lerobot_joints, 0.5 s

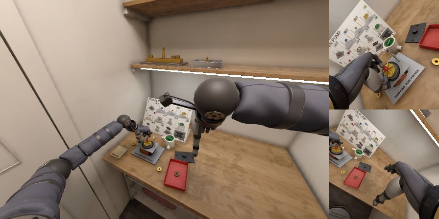R joints 116 15 -84 111 81 -96 95, 440 35 383, 0 0 -100, 100 0 0, 96, tips 15 -12 123, 21 106 124, 4 106 125, -13 107 122, -28 104 102. L joints 37 55 -30 89 67 -64 -9, 592 362 122, 0 0 -100, -91 41 0, 15, tips 18 -26 107, 17 -68 108, 6 -44 74, -10 -41 66, -21 -39 60. Torso joints 774. Base. Camera 134 34 653, 81 33 -48, 38 -93 0
{"right_j1.pos": 116.0, "right_j2.pos": 14.7, "right_j3.pos": -84.4, "right_j4.pos": 110.9, "right_j5.pos": 81.0, "right_j6.pos": -96.3, "right_j7.pos": 95.2, "right_grip.pos": 100, "right_thumb_x.pos": 14.9, "right_thumb_y.pos": -12.1, "right_thumb_z.pos": 123.1, "right_index_x.pos": 21.1, "right_index_y.pos": 105.7, "right_index_z.pos": 124.2, "right_middle_x.pos": 3.9, "right_middle_y.pos": 106.3, "right_middle_z.pos": 125.3, "right_ring_x.pos": -12.6, "right_ring_y.pos": 106.7, "right_ring_z.pos": 121.6, "right_little_x.pos": -28.2, "right_little_y.pos": 104.4, "right_little_z.pos": 102.2, "left_j1.pos": 37.5, "left_j2.pos": 54.8, "left_j3.pos": -30.2, "left_j4.pos": 89.1, "left_j5.pos": 67.4, "left_j6.pos": -64.4, "left_j7.pos": -8.6, "left_grip.pos": 15, "left_thumb_x.pos": 17.6, "left_thumb_y.pos": -25.9, "left_thumb_z.pos": 106.6, "left_index_x.pos": 17.1, "left_index_y.pos": -67.7, "left_index_z.pos": 108.1, "left_middle_x.pos": 6.4, "left_middle_y.pos": -43.8, "left_middle_z.pos": 73.9, "left_ring_x.pos": -9.6, "left_ring_y.pos": -40.7, "left_ring_z.pos": 65.5, "left_little_x.pos": -21.3, "left_little_y.pos": -38.9, "left_little_z.pos": 59.7, "t1.pos": 773.7, "forward.pos": 0.0, "left.pos": 0.0, "turn_left.pos": 0.0}

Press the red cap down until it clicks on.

{"right_j1.pos": 115.9, "right_j2.pos": 14.4, "right_j3.pos": -84.5, "right_j4.pos": 110.5, "right_j5.pos": 80.9, "right_j6.pos": -96.3, "right_j7.pos": 95.1, "right_grip.pos": 100, "right_thumb_x.pos": 14.9, "right_thumb_y.pos": -12.0, "right_thumb_z.pos": 123.1, "right_index_x.pos": 21.1, "right_index_y.pos": 105.6, "right_index_z.pos": 124.3, "right_middle_x.pos": 3.9, "right_middle_y.pos": 106.3, "right_middle_z.pos": 125.3, "right_ring_x.pos": -12.6, "right_ring_y.pos": 106.7, "right_ring_z.pos": 121.6, "right_little_x.pos": -28.2, "right_little_y.pos": 104.3, "right_little_z.pos": 102.2, "left_j1.pos": 35.0, "left_j2.pos": 54.6, "left_j3.pos": -30.2, "left_j4.pos": 88.0, "left_j5.pos": 67.4, "left_j6.pos": -61.7, "left_j7.pos": -10.1, "left_grip.pos": 15, "left_thumb_x.pos": 17.5, "left_thumb_y.pos": -26.7, "left_thumb_z.pos": 106.7, "left_index_x.pos": 17.0, "left_index_y.pos": -67.7, "left_index_z.pos": 108.1, "left_middle_x.pos": 6.4, "left_middle_y.pos": -43.9, "left_middle_z.pos": 73.8, "left_ring_x.pos": -9.7, "left_ring_y.pos": -40.8, "left_ring_z.pos": 65.3, "left_little_x.pos": -21.2, "left_little_y.pos": -39.2, "left_little_z.pos": 59.4, "t1.pos": 773.6, "forward.pos": 0.0, "left.pos": 0.0, "turn_left.pos": 0.0}
